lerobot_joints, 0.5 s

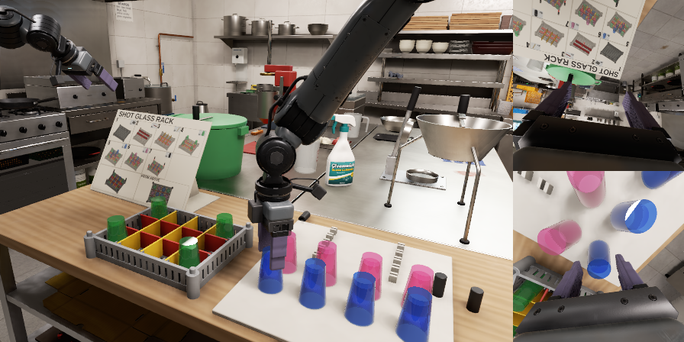R joints 42 68 -112 110 -26 -35 -15, 177 -350 935, 0 -1 -100, -77 -64 1, 61. L joints -29 56 -2 137 -12 -53 66, 423 309 1216, 77 0 -64, 0 100 0, 94. Torso joints 716. Base. Camera -406 -550 1307, 88 36 -31, 38 -92 3
{"right_j1.pos": 41.6, "right_j2.pos": 67.8, "right_j3.pos": -112.1, "right_j4.pos": 110.1, "right_j5.pos": -26.0, "right_j6.pos": -35.1, "right_j7.pos": -15.4, "right_grip.pos": 65, "left_j1.pos": -28.5, "left_j2.pos": 56.1, "left_j3.pos": -2.2, "left_j4.pos": 137.5, "left_j5.pos": -12.3, "left_j6.pos": -53.2, "left_j7.pos": 65.9, "left_grip.pos": 100, "t1.pos": 716.3, "forward.pos": 0.0, "left.pos": 0.0, "turn_left.pos": 0.0}

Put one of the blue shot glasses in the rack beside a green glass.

{"right_j1.pos": 40.7, "right_j2.pos": 66.7, "right_j3.pos": -112.2, "right_j4.pos": 108.3, "right_j5.pos": -24.9, "right_j6.pos": -34.6, "right_j7.pos": -15.9, "right_grip.pos": 30, "left_j1.pos": -28.6, "left_j2.pos": 56.2, "left_j3.pos": -2.2, "left_j4.pos": 137.5, "left_j5.pos": -12.3, "left_j6.pos": -53.1, "left_j7.pos": 66.0, "left_grip.pos": 100, "t1.pos": 716.4, "forward.pos": -0.2, "left.pos": 0.1, "turn_left.pos": 0.0}
